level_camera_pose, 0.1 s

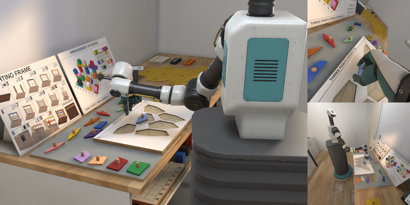R -106 628 1619, 1 100 1, 26 -1 97, 17, tips 15 25 124, 15 69 125, 7 44 72, -10 40 65, -22 39 58. Base. Camera 1567, 0 34 94, 100 0 0
R474657655501600501526499597017t500500500i500500500m500500500r500500500l500500500 B500500500

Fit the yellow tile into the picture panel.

R462657649500600501493499600017m500500502r500500501l501500500
